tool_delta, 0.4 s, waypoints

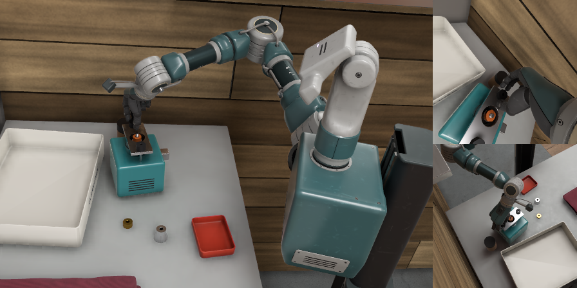R -146 784 1135, 0 100 -2, -40 2 92, 30, tips 15 24 124, 24 69 125, 6 69 125, -10 41 62, -21 39 55. Base. Camera 953, 6 59 80, 99 -11 0

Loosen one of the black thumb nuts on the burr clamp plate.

R500500500499500602501t500500500i500500500m500500500r500500503l500500503
